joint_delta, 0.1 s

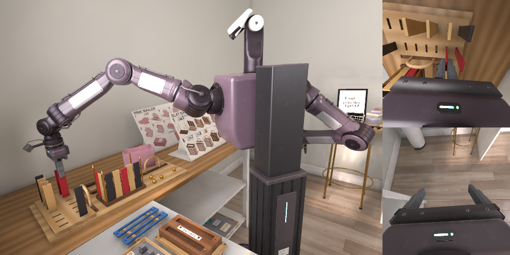R joints -49 31 12 126 25 -60 51, 322 -477 -5, 40 -55 -73, -81 -59 0, 110. L joints 146 56 123 62 11 55 55, 259 777 131, 0 -1 -100, 88 47 0, 5. Torso joints 663. Base. Camera -721 499 542, 92 -28 -27, -31 -95 -6

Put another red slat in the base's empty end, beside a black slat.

R500499501500499501500500 L528475473518509509493495 B500500500
